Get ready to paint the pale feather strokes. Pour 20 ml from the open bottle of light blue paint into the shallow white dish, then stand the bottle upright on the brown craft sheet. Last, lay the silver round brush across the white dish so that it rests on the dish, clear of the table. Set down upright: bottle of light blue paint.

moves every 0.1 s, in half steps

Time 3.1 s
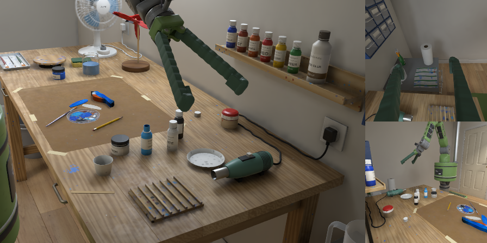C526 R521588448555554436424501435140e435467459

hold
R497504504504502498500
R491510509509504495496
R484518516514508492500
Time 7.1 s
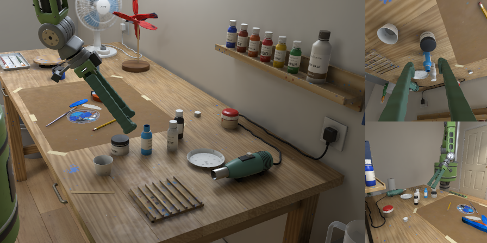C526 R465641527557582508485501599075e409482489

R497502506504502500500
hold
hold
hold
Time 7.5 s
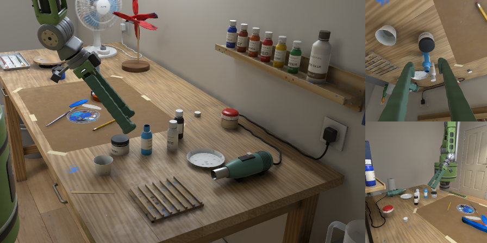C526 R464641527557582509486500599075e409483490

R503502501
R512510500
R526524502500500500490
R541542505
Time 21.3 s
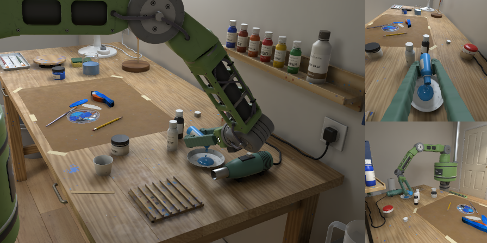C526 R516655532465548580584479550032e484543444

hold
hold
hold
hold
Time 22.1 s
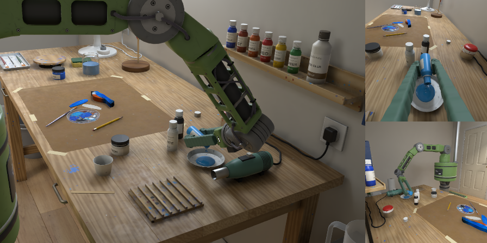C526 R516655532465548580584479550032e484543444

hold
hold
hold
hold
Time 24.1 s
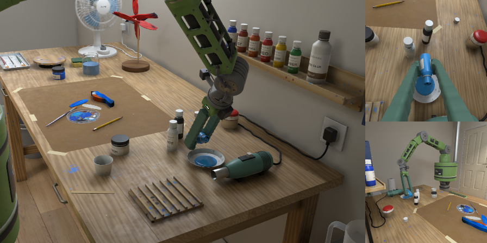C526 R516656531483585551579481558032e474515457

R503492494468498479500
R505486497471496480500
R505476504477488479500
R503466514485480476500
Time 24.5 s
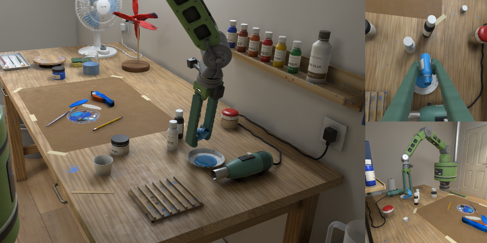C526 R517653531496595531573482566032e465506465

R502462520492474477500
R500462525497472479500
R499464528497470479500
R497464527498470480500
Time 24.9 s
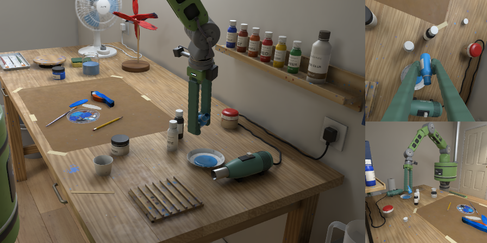C526 R518645536506596528554473580032e459499468

R496464530498470480500
R497468527498470480500
R496468530498470480500
R493470529498470480500
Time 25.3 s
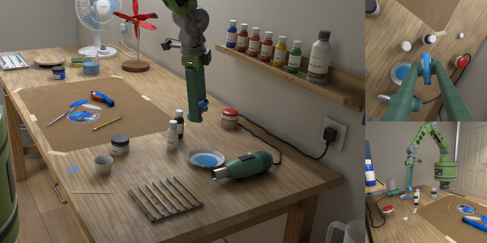C526 R517637542514595529529468590032e453493470

R491472530498470480500
R490474528498470480500
R488478527498470480500
R486480528498470480500
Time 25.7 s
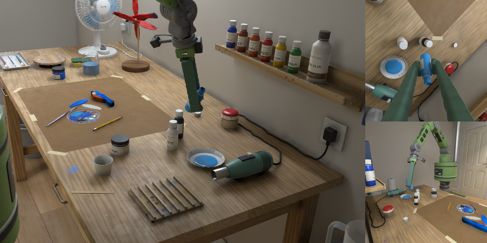C526 R515631549522592532502467594032e448489472

R483484528497470481500
R481484529498468483500
R478488526498468483500
R475490525497470481500
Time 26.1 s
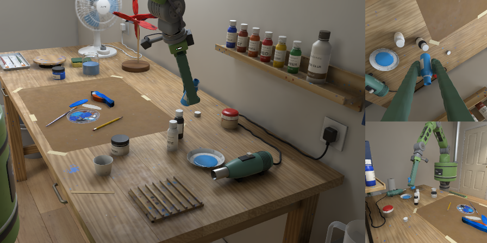C526 R510628555526590536475471592032e443486474

R472492527498470480500
R468494525499470482500
R463496525498468483500
R458500528498468483500
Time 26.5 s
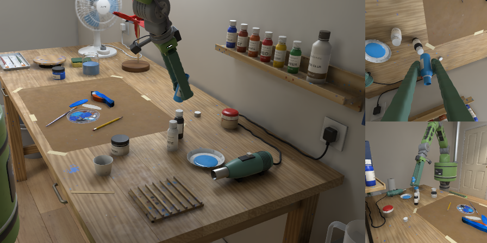C526 R503627561530586541450478584032e439484476

R448506531498468483500
R442508532496468484500
R433516537497468486500
R424528540497468486500
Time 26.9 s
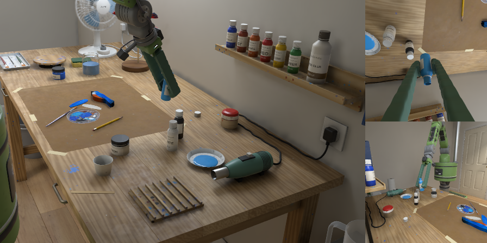C526 R491629568530584546429488569032e433484480

R418542538498468488500
R419556536499470489500
R425570530500474491500
R433578523499478494500
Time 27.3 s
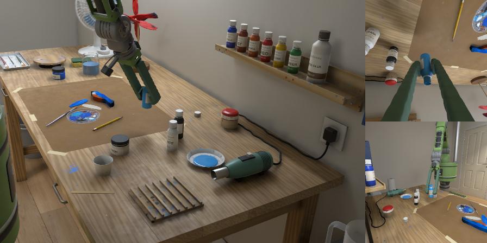C526 R474641575527582551414496551032e428491488

R447576516498482496500
R460568511498486496500
R474550507501492497500
R486534503502496499500
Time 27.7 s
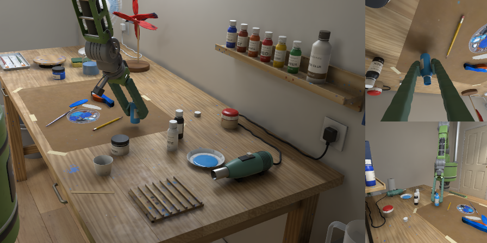C526 R464656578524582552409500542032e426502495

R496522500
R500516500
hold
hold
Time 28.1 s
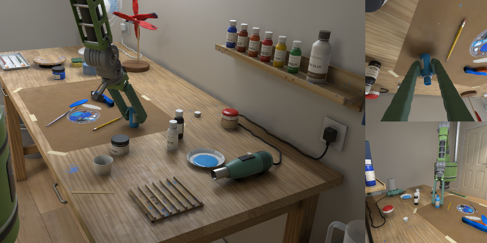C526 R464660578524581553409500541032e427505496

hold
hold
hold
hold
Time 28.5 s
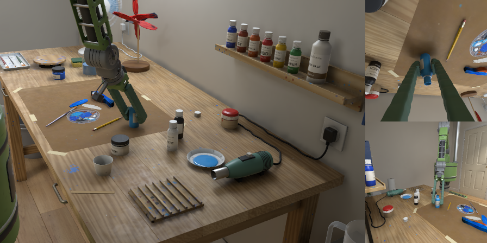C526 R464660578524581553409500541032e427505496

R500502500
hold
hold
hold
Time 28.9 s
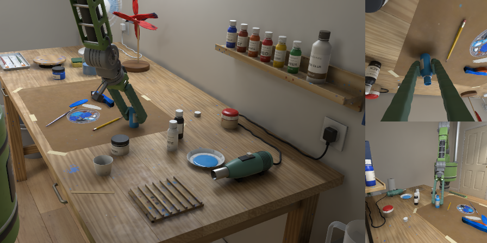C526 R464660578524581553409500542032e427505496

hold
hold
hold
hold
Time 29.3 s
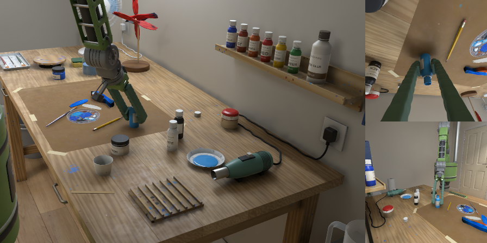C526 R464660578524581553409500542032e427505496

hold
hold
hold
hold
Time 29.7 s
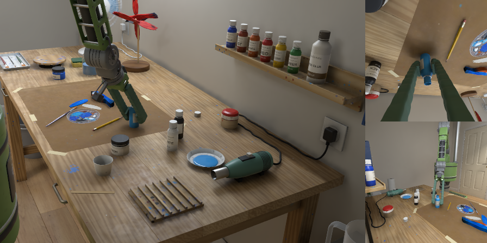C526 R464660578524581553409500542032e427505496

hold
hold
hold
hold
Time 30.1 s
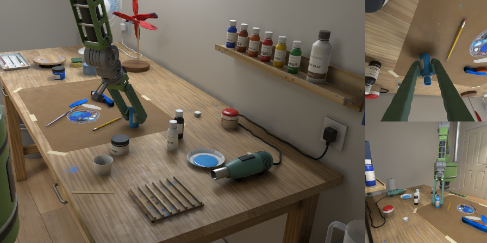C526 R464660578524581553409500542032e427505496

hold
hold
hold
hold
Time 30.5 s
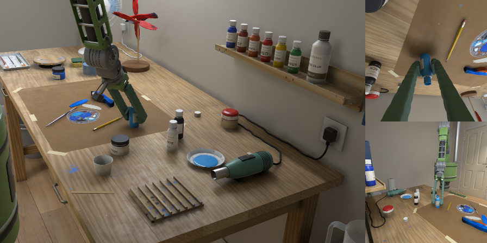C526 R464660578524581553409500542032e427505496

hold
hold
hold
hold
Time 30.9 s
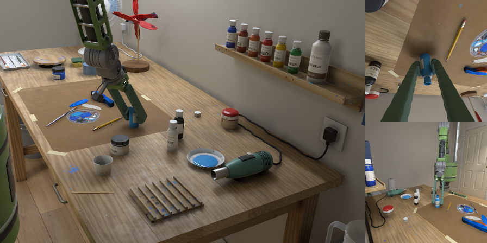C526 R464660578524581553409500542032e427505496

hold
hold
hold
hold
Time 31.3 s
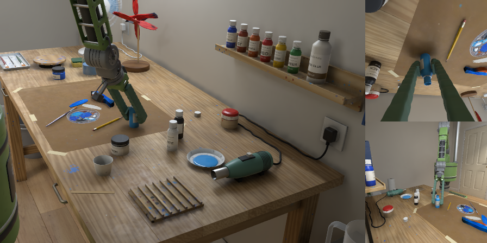C526 R464660578524581553409500542032e427505496

hold
hold
hold
hold
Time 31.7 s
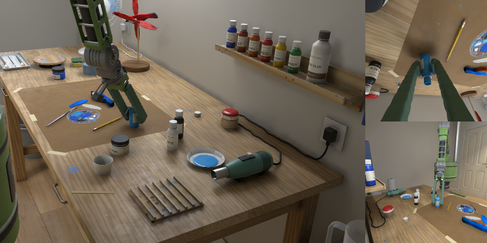C526 R464660578524581553409500542032e427505496

hold
hold
hold
hold
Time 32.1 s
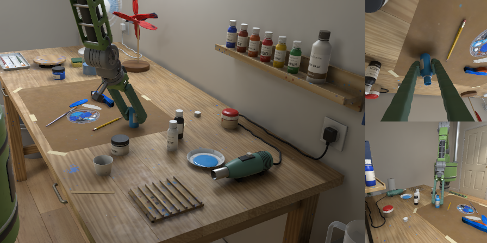C526 R464660578524581553409500542032e427505496

hold
hold
hold
hold
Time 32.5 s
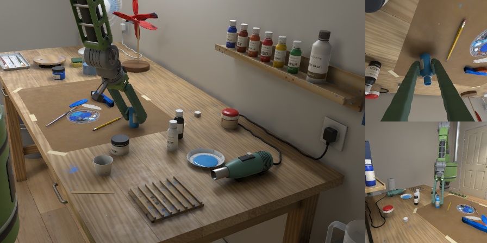C526 R464660578524581553409500542032e427505496

hold
hold
hold
hold
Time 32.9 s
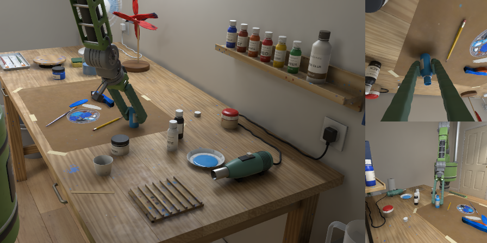C526 R464660578524581553409500542032e427505496

hold
hold
hold
hold
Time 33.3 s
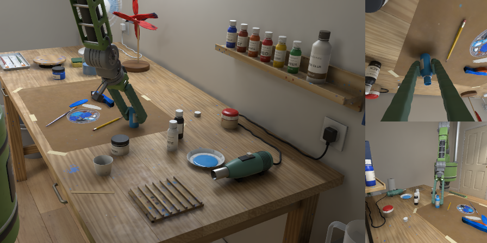C526 R464660578524581553409500542032e427505496

hold
hold
hold
hold
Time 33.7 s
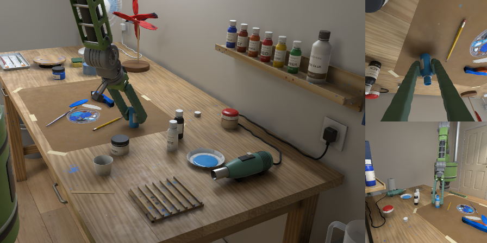C526 R464660578524581553409500542032e427505496

hold
hold
hold
hold
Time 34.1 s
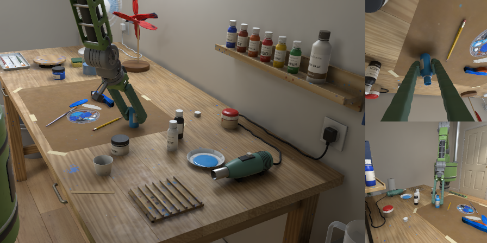C526 R464660578524581553409500542032e427505496

hold
hold
hold
hold
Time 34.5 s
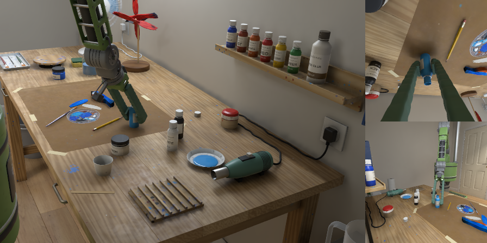C526 R464660578524581553409500542032e427505496

hold
hold
hold
hold
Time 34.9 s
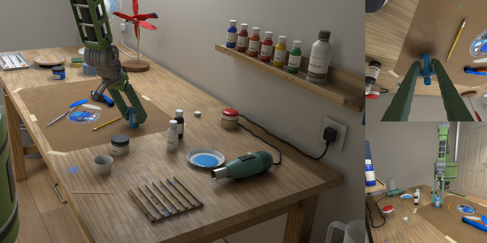C526 R464660578524581553409500542032e427505496

hold
hold
hold
hold
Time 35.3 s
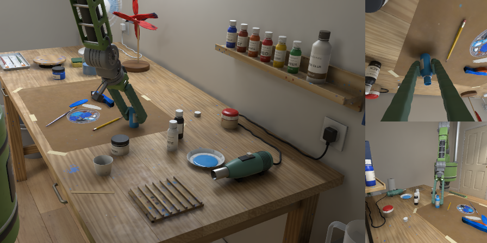C526 R464660578524581553409500542032e427505496

hold
hold
hold
hold
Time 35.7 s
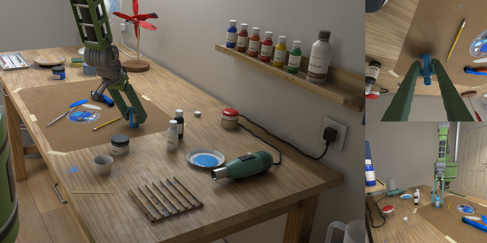C526 R464660578524581553409500542032e427505496

hold
hold
hold
hold
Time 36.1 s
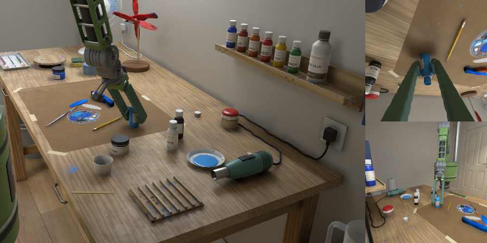C526 R464660578524581553409500542032e427505496

hold
hold
hold
hold
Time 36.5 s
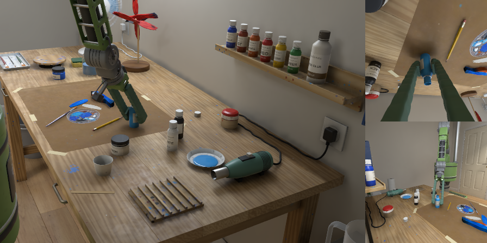C526 R464660578524581553409500542032e427505496

R500502500500500500526
hold
hold
hold
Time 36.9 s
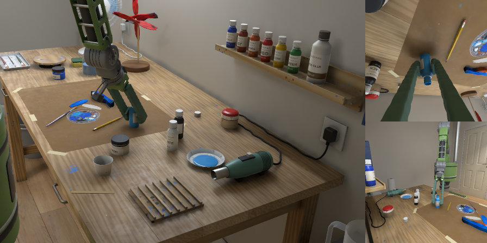C526 R464660578524581553409500542032e427505496

hold
hold
hold
hold
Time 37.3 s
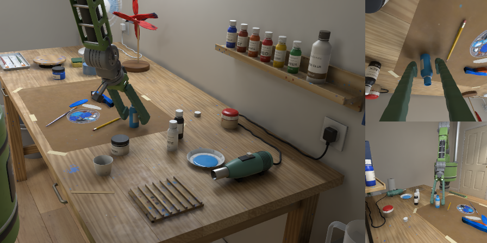C526 R464660578524581553409500542059e427506497

hold
R496488493
R493472483
R485450469498500501500
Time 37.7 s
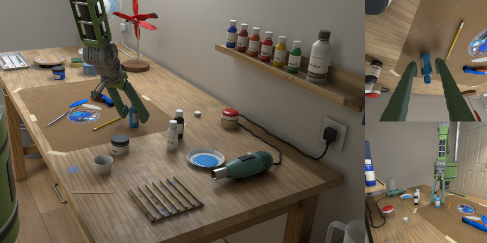C526 R463657576524581553409500542059e426502495

R473436455495500503500
R452444458488498507500
R431466470477496513483
R413492491470496516500
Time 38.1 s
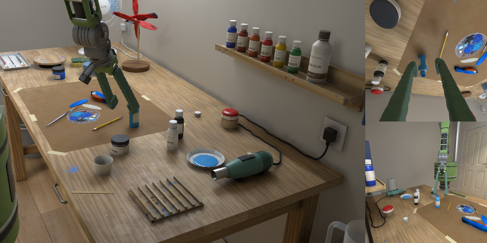C526 R453646568519587546408499540059e420488490

R404508512466494517467
R398518527468494516500
R395520533469496515460
R398520534471496514460
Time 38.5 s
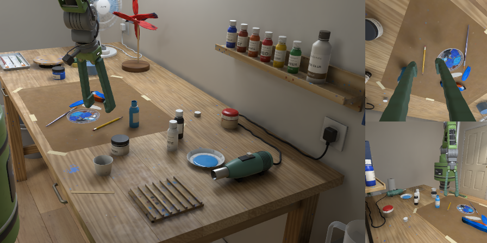C526 R431649572507597524407498538059e410492496

R399520533472496511460
R400524530474496510460
R402526529475496509460
R409532525475496509500
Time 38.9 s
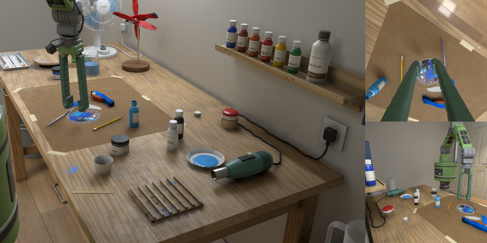C526 R409654580500600503407499536033e399507505

R418538520477496508500
R437536514481498506500
R458526507487498505500
R479516503
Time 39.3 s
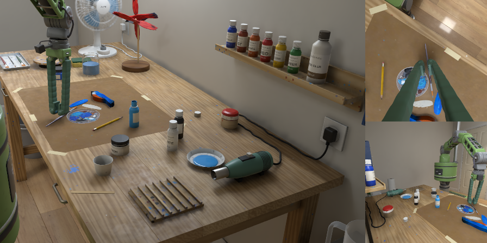C526 R395661583496599487406501533009e393529511

R492506502499500503500
R500500500
hold
hold
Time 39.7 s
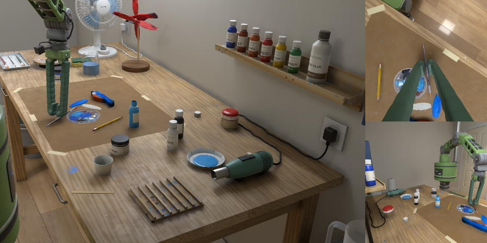C526 R394662583495599486406500534009e393530512

hold
hold
R501500502
hold
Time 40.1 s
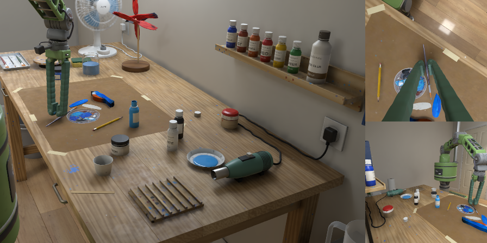C526 R394662583495599486406500534009e393530512

hold
hold
hold
hold
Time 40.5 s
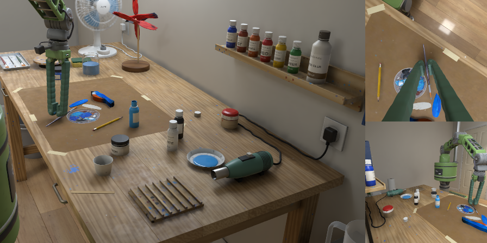C526 R394662583495599486406500534009e393531512

hold
hold
R499504498
R498510496500498500500
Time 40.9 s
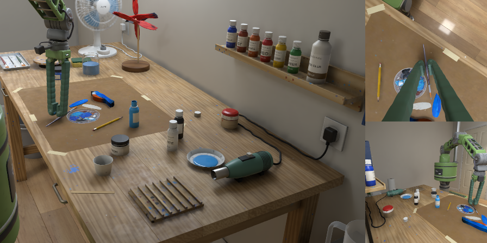C526 R394662583495599486406500534009e393531512

R501516497
R502516499
R500514500
R499512498
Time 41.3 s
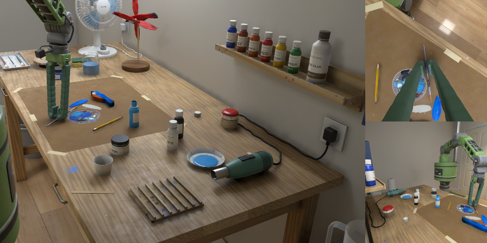C526 R394665583495599486405500533009e393533512

R499512498
R500512500
hold
hold
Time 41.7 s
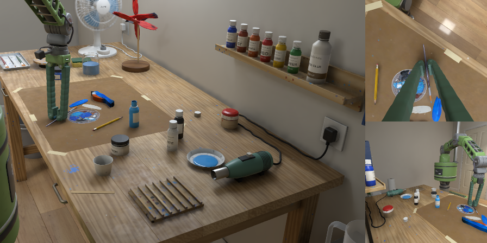C526 R394666582495599486405500533009e393533512

R500510500
R500506500500500500496
hold
hold
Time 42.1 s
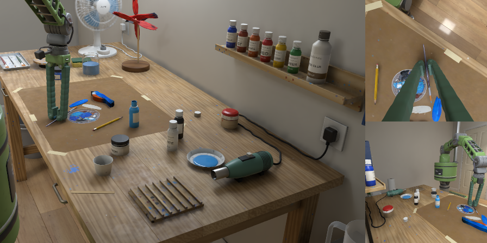C526 R394666582495599486405500533009e393533512

hold
hold
hold
hold
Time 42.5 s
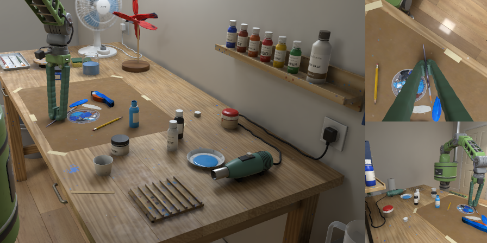C526 R394666583495599487405500533003e393533512

R499498498
R499488498
R500472500
R501462502
